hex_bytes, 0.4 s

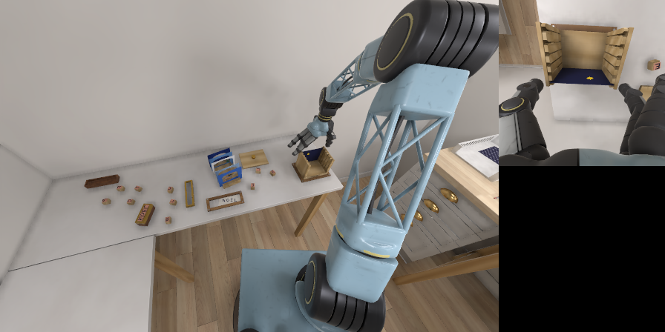R 341 680 681, 1 100 -2, -97 0 -25, 142, tips 0 -84 176, 30 125 157, 0 81 178, -30 124 157. Camera 825, 0 78 63, 100 0 0

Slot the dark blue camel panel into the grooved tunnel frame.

7CC8CC687800800800126800800800800800800800800800800800800
